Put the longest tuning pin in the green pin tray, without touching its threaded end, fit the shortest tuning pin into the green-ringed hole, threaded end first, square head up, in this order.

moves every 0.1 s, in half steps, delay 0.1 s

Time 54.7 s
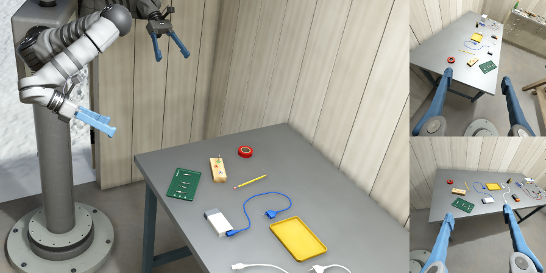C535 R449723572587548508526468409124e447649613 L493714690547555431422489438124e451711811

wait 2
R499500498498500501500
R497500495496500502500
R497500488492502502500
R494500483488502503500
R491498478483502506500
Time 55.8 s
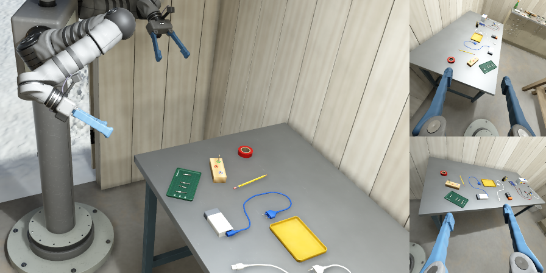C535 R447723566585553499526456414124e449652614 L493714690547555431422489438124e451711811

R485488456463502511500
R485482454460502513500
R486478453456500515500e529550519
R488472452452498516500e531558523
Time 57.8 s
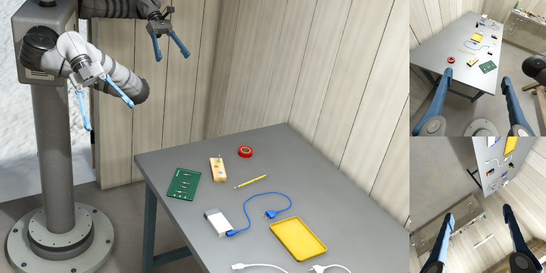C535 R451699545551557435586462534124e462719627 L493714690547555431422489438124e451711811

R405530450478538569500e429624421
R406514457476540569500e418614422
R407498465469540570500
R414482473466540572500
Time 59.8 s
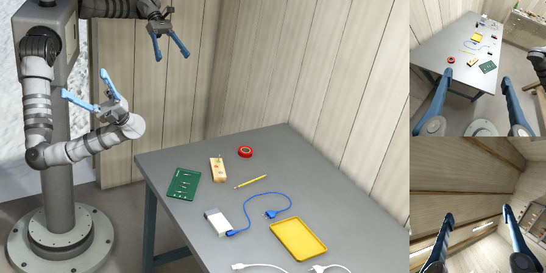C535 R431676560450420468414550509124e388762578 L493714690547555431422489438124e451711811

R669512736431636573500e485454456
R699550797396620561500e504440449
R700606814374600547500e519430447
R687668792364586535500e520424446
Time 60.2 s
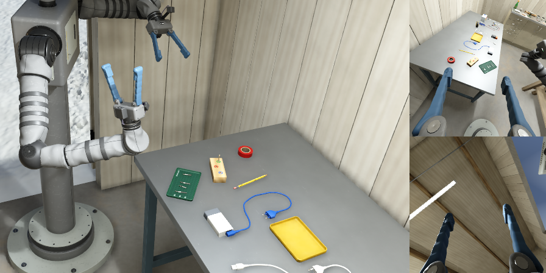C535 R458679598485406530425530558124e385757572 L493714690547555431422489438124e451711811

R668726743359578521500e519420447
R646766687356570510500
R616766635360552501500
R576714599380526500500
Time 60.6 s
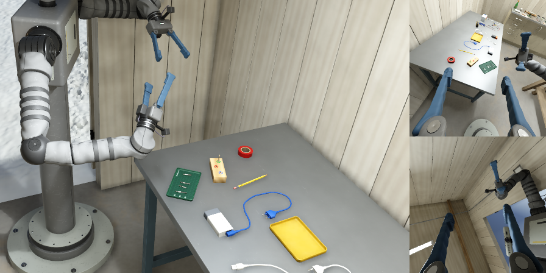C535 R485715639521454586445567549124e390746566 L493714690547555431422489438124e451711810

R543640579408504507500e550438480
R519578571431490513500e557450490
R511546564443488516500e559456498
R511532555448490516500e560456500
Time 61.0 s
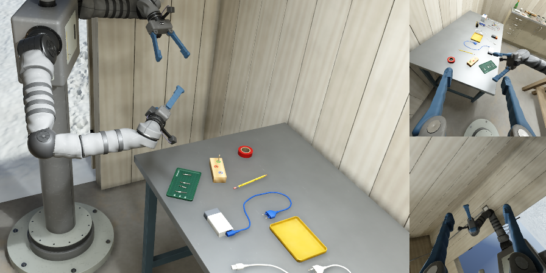C535 R493739653524503597444582511124e397737562 L493714690547555431422489438124e451711810

R516528543451496514500
R521526530451500508500
R528532516448504498500
R531544500444502485500
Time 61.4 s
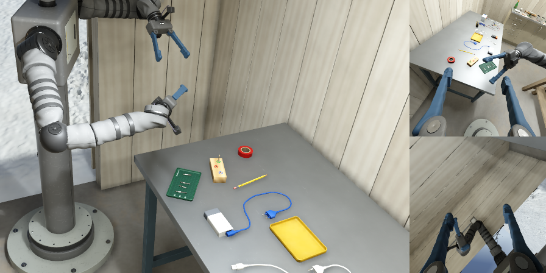C535 R496744660520531593439578487124e407730562 L493714690547555431422489438124e451711810

R533554486442498472500e529476506
R533562475443492461500e521490507
R534564466443488454500e514500506
R535560461443486452500e510504506
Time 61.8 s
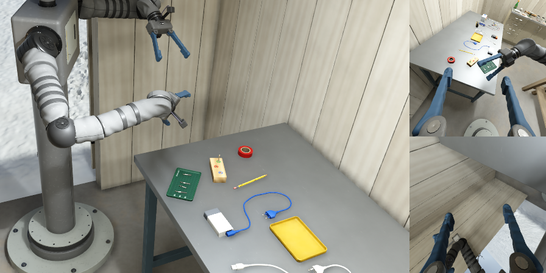C535 R501753658526555579452578461124e412726563 L493714690547555431422489438124e451711810

R535554457444484454500e507506505
R538548455447484454500e507506505
R539542452449484458500e507506505
R540534454450484462500e507506505
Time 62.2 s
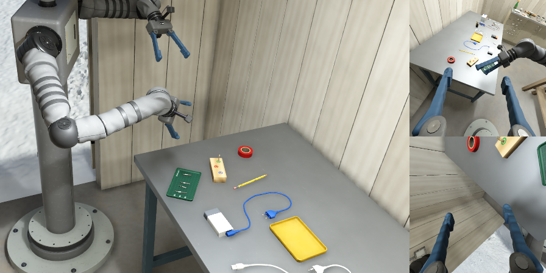C535 R507763650536569562477571434124e414727564 L493714690547555431422489438124e451711810

R538526455451486464500e507506505
R538518455454486464500e507506505
R538512455456488468500e504506505
R537506458458488469500e504506505
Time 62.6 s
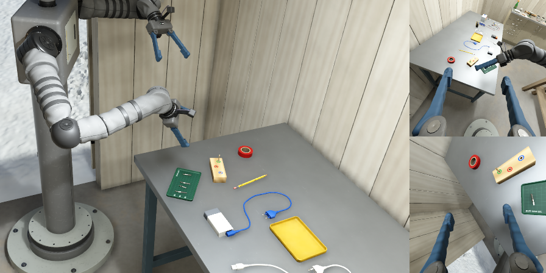C535 R513767643547575546498553415124e415728565 L493714690547555431422489438124e451711811

R535504461460490473500e504504505
R534500464463490474500e504504505
R530496466466492476500e504504505
R529494468468494480500e504504505
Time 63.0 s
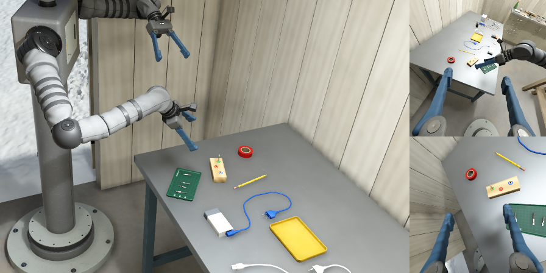C535 R519767636556576532511532406124e416728566 L493714690547555431422489438124e451711811

R526492472471494481500e504504505
R524490475473494482500e504504503
R520490477477496484500e502504504
R516490479481496487500e501504502
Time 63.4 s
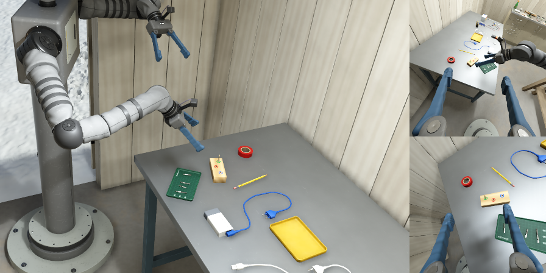C535 R523766632563574523516517403124e416729567 L493714690547555431422489438124e451711811

R515492481483498488500
R513492485484498490500
R510494489488498493500
R507494492491498495500
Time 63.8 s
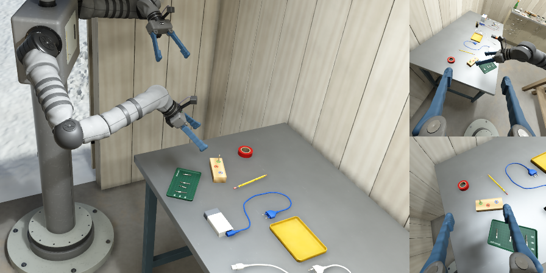C535 R526765629568572516519504402124e417729567 L493714690547555431422489438124e451711811

R506496495494498496500
hold
hold
hold
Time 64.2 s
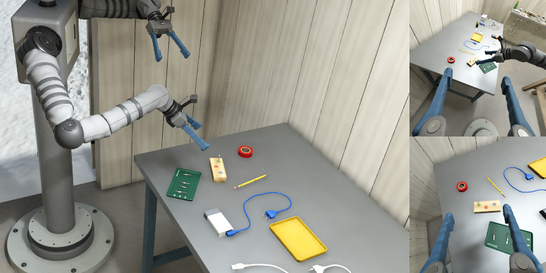C535 R527764628569571514520500402124e417729567 L493714690547555431422489438124e451711811

R507508501500500500460
R517518503500500500460
R534538506500500500460
R546554509
R555568509500502500460
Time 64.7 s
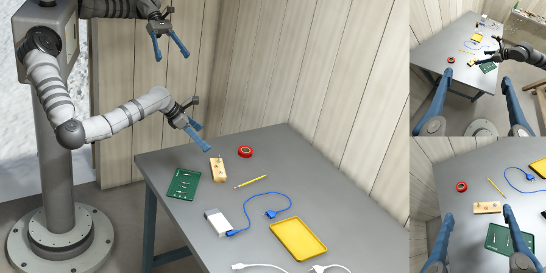C535 R529767628569571514520500402123e418730568 L493714690547555431422489438124e451711811

R555570509502502499460
R546558507502500499460
R531542505499500498460
R516524501499500498460
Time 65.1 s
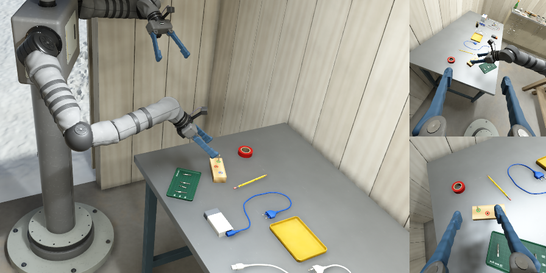C535 R538777630569571514520501402082e423737575 L493714690547555431422489438124e451711810

R505512502499500498462
hold
hold
hold
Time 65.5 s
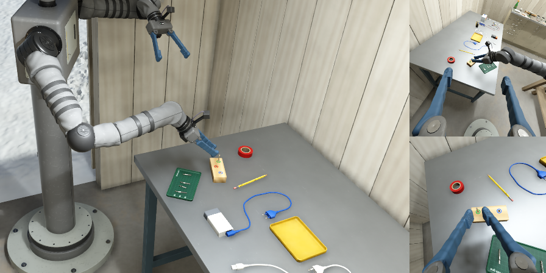C535 R540781630569571514520500402022e424738576 L493714690547555431422489438124e451711810

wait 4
R508510503500500500496
R513522505
R522534509
R527540509501502502500
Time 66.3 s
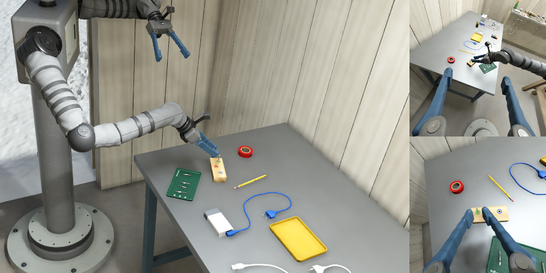C535 R541782630570570514520500402022e425739577 L493714690547555431422489438124e451711811

R526534508
R520524506
R510512502
hold
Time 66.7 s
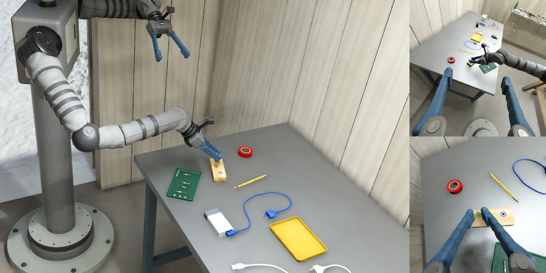C535 R545788631569571514519501402018e427742581 L493714690547555431422489438124e451711810

hold
hold
R500500500500500500482
hold
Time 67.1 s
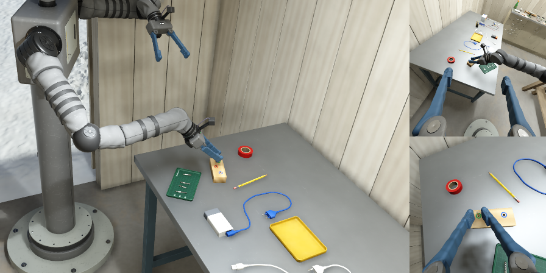C535 R546788632569571514519501402018e428742582 L493714690547555431422489438124e451711811

hold
hold
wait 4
R500494500
R500484500
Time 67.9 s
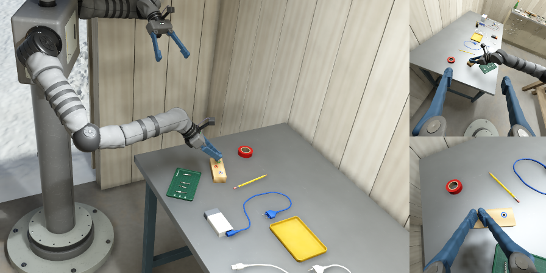C535 R546788632569571514519501402002e428742582 L493714690547555431422489438124e451711811

R499470498502502499500
R496462497507508501500
R487466491523524507500
R477474484544544512500
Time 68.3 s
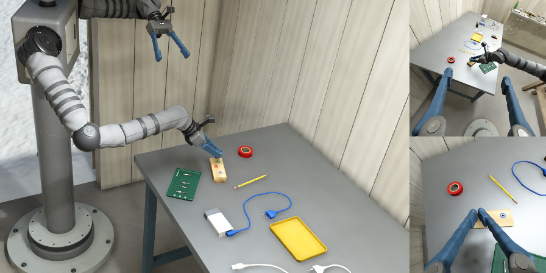C535 R545784631569571514518502402002e428741581 L493714690547555431422489438124e451711811

R466486476561562517500
R460492473571576519500
R457498472577582521500
R457498470577586523500
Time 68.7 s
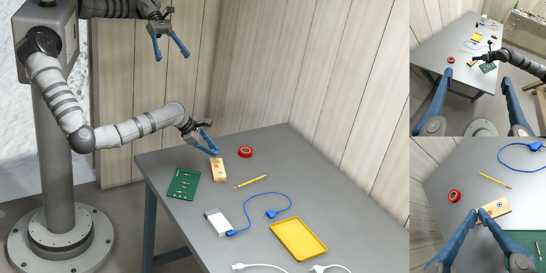C535 R541781628568572514487531406002e423743579 L493714690547555431422489438124e451711811

R455500471577586523500
R456500468577588523500e461530497
R454506469577588521500e458522491
R453510467575590522500e458510482
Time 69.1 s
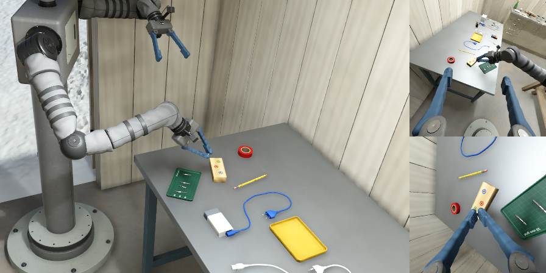C535 R533781623566574514442561446002e416749579 L493714690547555431422489438124e451711811

R450516466575590522500e455514484
R450520466576590523500e454510482
R449524467575590522500e450518489
R450524466575590522500e451512486
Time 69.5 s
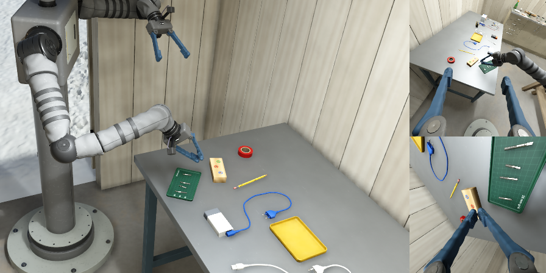C535 R525783618564576514423563511002e409752576 L493714690547555431422489438124e451711811

R449524467573590523500e448520494
R450524466573590523500e450530506
R457530472570588522500e456544524
R466536476563584521500
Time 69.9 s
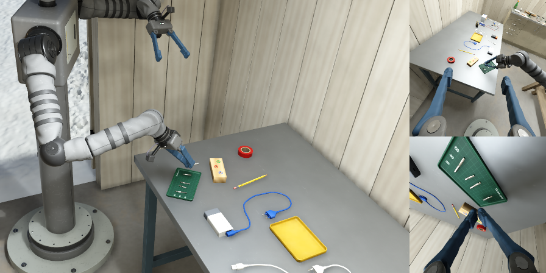C535 R517787612561578514438536570002e400755575 L493714690547555431422489438124e451711811

R480536485550568516500
R489532492535548512500
R495522498519528507500
hold
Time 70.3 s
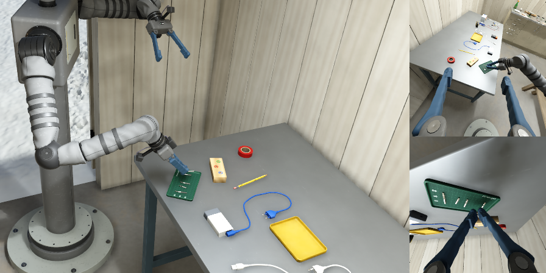C535 R512792609559579514472504596002e395763581 L493714690547555431422489438124e451711811

hold
R500500500
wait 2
R500504500
R500508500
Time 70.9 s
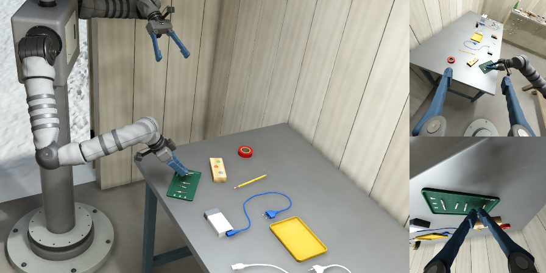C535 R512794609559579514477500597002e395764582 L493714690547555431422489438124e451711811

R500516500
R499520498
R499518498502500499500
R500514500502500499510
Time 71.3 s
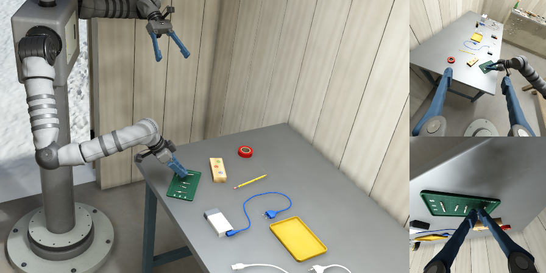C535 R512796609559580514477500597002e395765583 L493714690547555431422489438124e451711811

R500508500500500500507
R500504500500500500500
hold
R500500500
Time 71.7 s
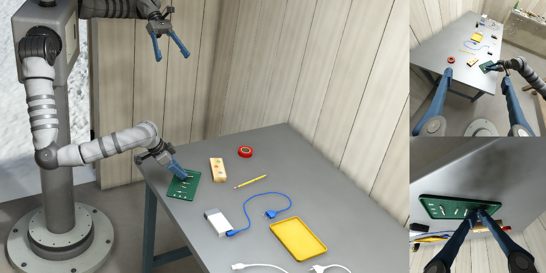C535 R512797609559579514477500597006e394766584 L493714690547555431422489438124e451711811

hold
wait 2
R500490500
R502480499496496502525
R502470495482478513500
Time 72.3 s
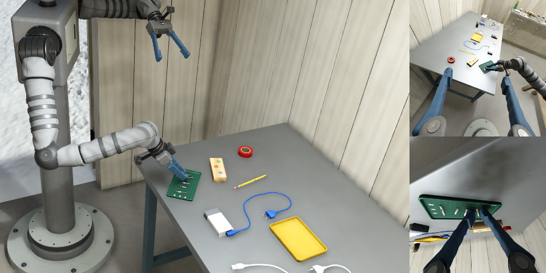C535 R512797609559579514477500597013e394766584 L493714690547555431422489438124e451711811

R503468488467458525500
R505472478453434540500
R503482470446416550500
R503492465450404557500
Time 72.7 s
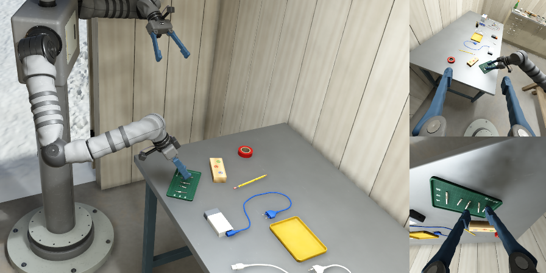C535 R513793608547587512458511590038e404755577 L493714690547555431422489438124e451711810

R501500464458400560500
R501500471471412554500e616398524
R500498478481432543500e592414525
R501498484488458526500e555442518
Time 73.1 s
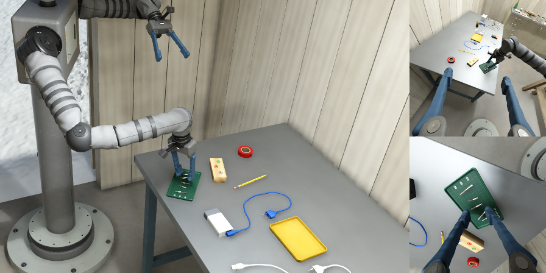C535 R513793603512599504414508551038e426736576 L493714690547555431422489438124e451711810

hold
hold
R500500500
hold
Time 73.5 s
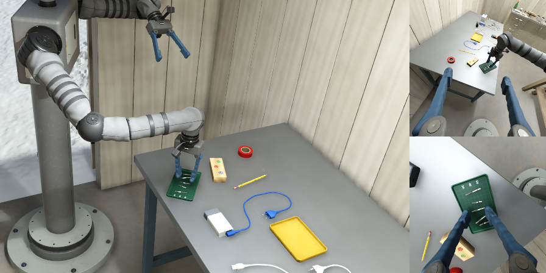C535 R513792601500600500406500534038e433728578 L493714690547555431422489438124e451711810

hold
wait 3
R494512483501498502500e493496490
R489526468e486494485
R487536464e483498484
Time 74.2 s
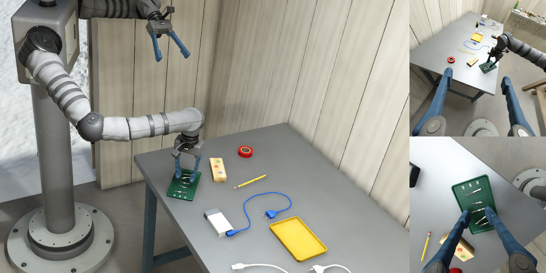C535 R513793600500600500406500534038e433728578 L493714690547555431422489438124e451711811

R491538476502498499500
R497532488
R497526495
R499516498
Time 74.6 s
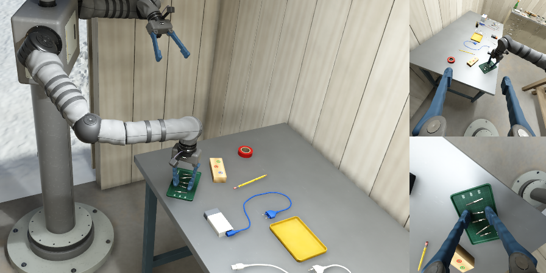C535 R511799596500600501405500533038e430728576 L493714690547555431422489438124e451711811

hold
hold
R500508500498500501490
R499508498498500501490
R500508500500500500490
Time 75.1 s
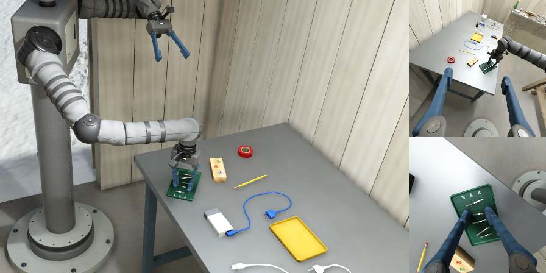C535 R511799596500600500405500533038e430729576 L493714690547555431422489438124e451711811

hold
R500508500500500500491
hold
hold
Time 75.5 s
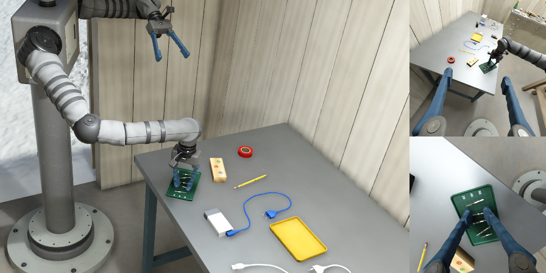C535 R512800595500600500405500533028e430729576 L493714690547555431422489438124e451711811

R498508501500500500492
hold
R498508501500500500504
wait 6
R500500500
R500494500
R502482504
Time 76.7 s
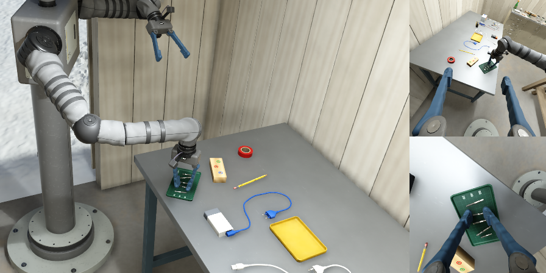C535 R512800595500600500406500533027e430729576 L493714690547555431422489438124e451711811

R507470510500502500500
R517460525500506500500
R527454542501510502500
R538452561501514502500e548472535
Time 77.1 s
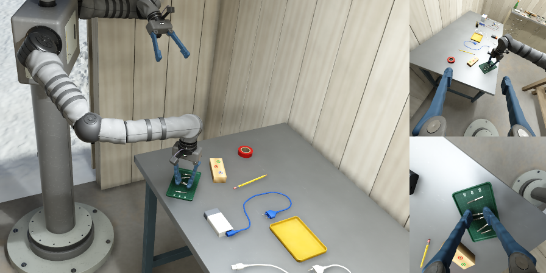C535 R512796597500600500406500534027e431727576 L493714690547555431422489438124e451711811

R547454575499518503500e557470546
R553464583498520501500e563472556
R556476588500520500500e564476564
R559488589500522500500e562482574
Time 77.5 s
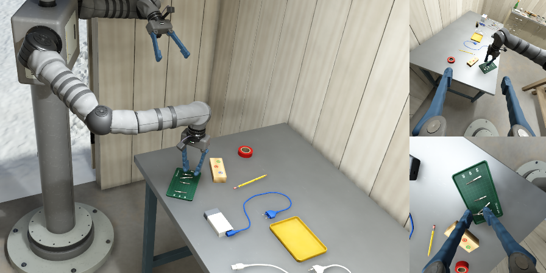C535 R520788608499600500409499542027e440723583 L493714690547555431422489438124e451711810

R559496591499522498500e561482580
R559500591499522498500e559484585
R555502587499520498500
R549506574499518498500
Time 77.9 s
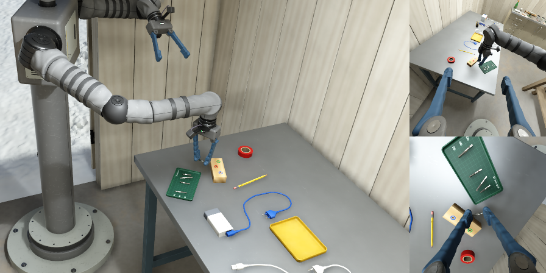C535 R529787623499600500416499554027e451720597 L493714690547555431422489438124e451711810

R540512561500514500500
R529512542499510498500
R517510525
R508506512
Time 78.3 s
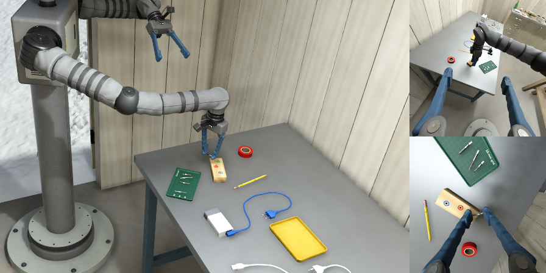C535 R537788634499600500421499561027e457719610 L493714690547555431422489438124e451711810

hold
hold
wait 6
R500504500
R500510500
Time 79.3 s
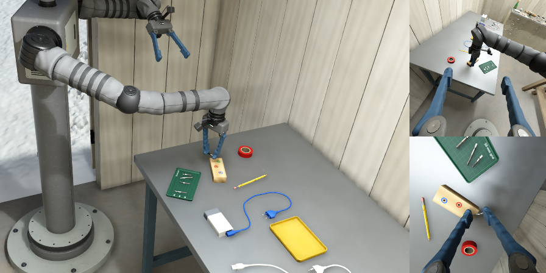C535 R538789636500600500421500562027e458719611 L493714690547555431422489438124e451711811

R500516500
R500518500
R500516500502502499500
R500512500
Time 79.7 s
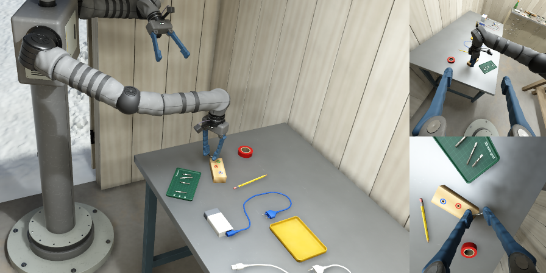C535 R537791635500600500421500562027e458720612 L493714690547555431422489438124e451711811

hold
R500502500500500500511
hold
R500500500
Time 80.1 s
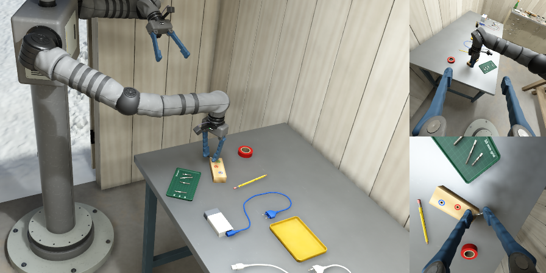C535 R537793635500600501422500562027e457721612 L493714690547555431422489438124e451711811

hold
hold
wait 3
R500492500
R498482501497496499500
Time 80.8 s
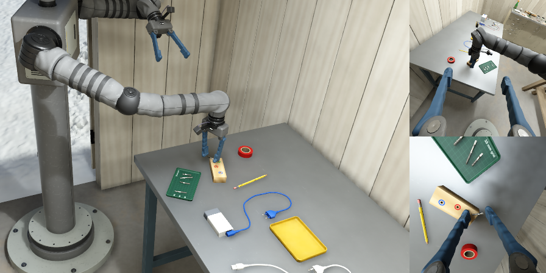C535 R538793635500600500422500562039e458721612 L493714690547555431422489438124e451711811

R499474503492478493500
R495472504484456485500e487480455
R492476506473430477500e481478442
R488484508463412474500e479474439
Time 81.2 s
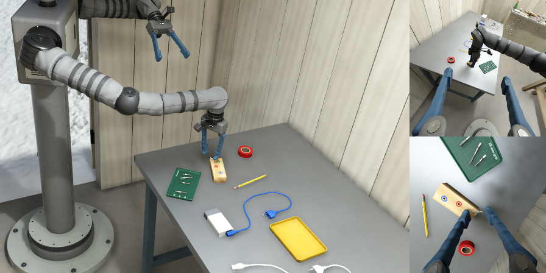C535 R537790636502600498418503557039e457720609 L493714690547555431422489438124e451711811

R486492511453400476500e485466450
R486496513445398478478e493448463
R485504514439398483500e504434485
R484510512432402488500e515420508
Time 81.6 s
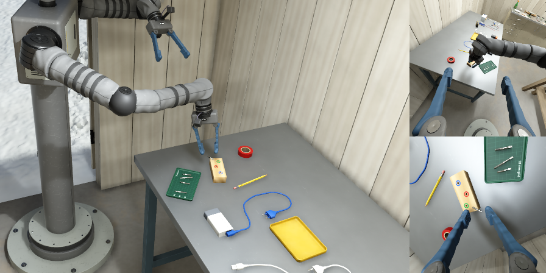C535 R536787637525595479403525500039e454714600 L493714690547555431422489438124e451711811

R483516510426406494500e524428531
R485518510423414497500e526444545
R487516506431430500500
R492512506447450501500
